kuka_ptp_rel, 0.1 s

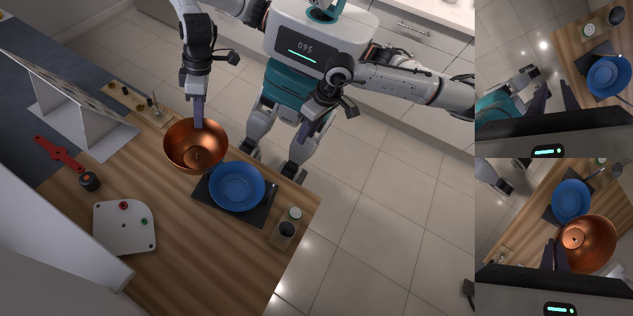R joints 121 27 -104 79 -66 88 -72, 537 -131 1054, 14 8 -99, 84 51 16, 4. L joints 124 40 -102 119 118 -87 -31, 351 140 997, 0 0 -100, 96 -29 0, 34. Torso joints 300. Base. Camera 921 181 1647, -49 -22 -84, -53 84 8

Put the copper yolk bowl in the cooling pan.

R: PTP_REL {A1 -0.62, A2 -2.24, A3 1.33, A4 -0.45, A5 0.31, A6 0.13, A7 -2.55}
R: GRIP(0.5)
